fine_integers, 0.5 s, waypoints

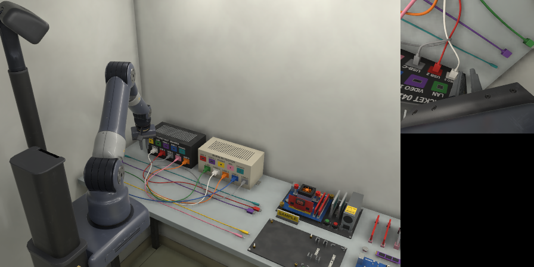R 543 252 883, 18 19 -97, -73 68 0, 16. Base. Camera -652 -841 1825, 74 47 -48, 54 -84 -1
54336,25196,88299,-11592,26556,1513,1576,0,0,0

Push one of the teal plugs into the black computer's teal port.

52932,33691,87401,-19119,22231,2468,1576,16,4,-2
